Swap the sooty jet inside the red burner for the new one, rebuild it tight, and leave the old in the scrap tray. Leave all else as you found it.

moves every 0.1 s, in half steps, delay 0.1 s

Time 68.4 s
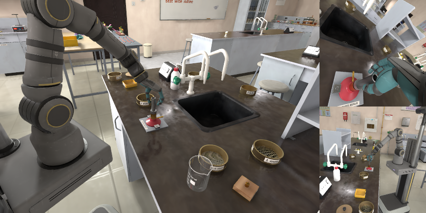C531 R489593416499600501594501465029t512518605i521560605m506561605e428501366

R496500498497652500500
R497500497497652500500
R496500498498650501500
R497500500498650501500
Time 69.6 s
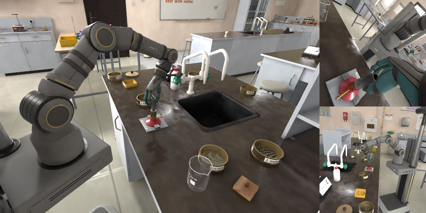C531 R489593415500600500429500430029t512518605i521560605m506561605e447522390

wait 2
Rt500503500m500499500
R502498499500496500500t500507500i499494500m500493500
R502498499500490500500i499489500m500489500
R500498500500478500500t500506500m500494500
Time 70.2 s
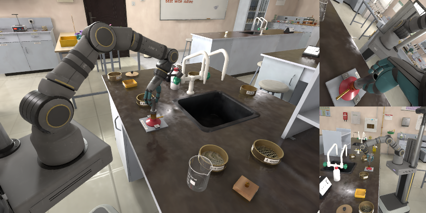C531 R489593415500600500428500431026t512521605i520559605m506559605e447523390

R500498500500462500500t500505500i500495500m500494500
R500498500500440500500t501503499i500500499m500498499
R502496499500418500500t501508498i500497499m499496498
R502496499500392500500t501513495i499494498m499494497
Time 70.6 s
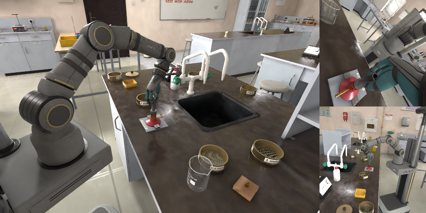C531 R489593415500600500441500419015t513525605i520552606m506552606e445522391

R502494499500372500500t500515495i499493498m499493497
R502492499500358500500t499516495m500493497
R502492499500352500500t499515495
R502492499500348500500m500493497
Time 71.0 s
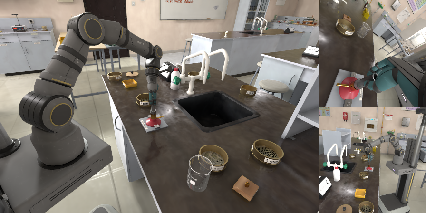C531 R489593415500600501501501400012t514526604i520550605m505551605e437515388

R502492499500348500500t498515495
R502492499499346498500
R502492499499348498500
R502492499500348500500
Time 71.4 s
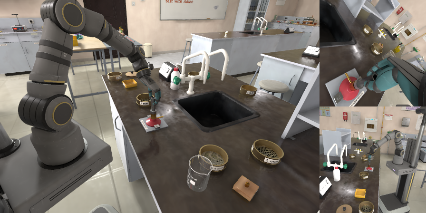C531 R489592416500600500581500441012t514526605i520550605m505551605e427503372

R502494499500352500500
R500494497502370499500
R500494497502392499500
R500494497501410502500
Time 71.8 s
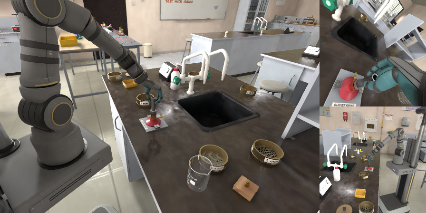C531 R489592416499600499600501507012t514526605i520549605m505551605e425499361

R503494497501420502500
R503494497503432500500t497515494
R504494499504442499500
R506494498503450497500
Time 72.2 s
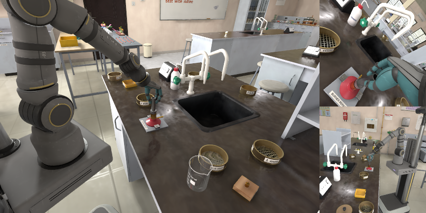C531 R488592416499600499585502552011t514527604i520550605m505552606e424498355

R507494499502454499500t498513495m500491496
R507492499502456499500
R506492500503456500500
R506492500503442500500
